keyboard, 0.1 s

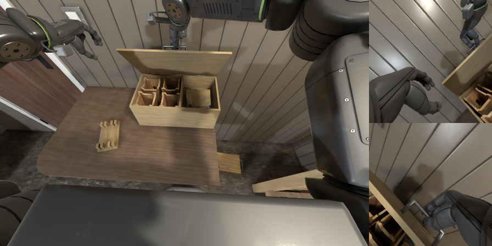R -35 249 512, -1 100 9, -10 -9 99, 0, tips 13 32 105, 24 44 106, 4 42 104, -9 36 47, -18 35 43. L -281 204 405, 8 88 46, -16 47 -87, 34, tips 13 -16 105, 20 -62 105, 6 -63 106, -8 -33 55, -18 -33 50. Base. Head 3 57. Camera 610, 0 84 54, 100 0 0

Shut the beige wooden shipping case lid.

R> middle 1 1 1 L> a8 s6 e1
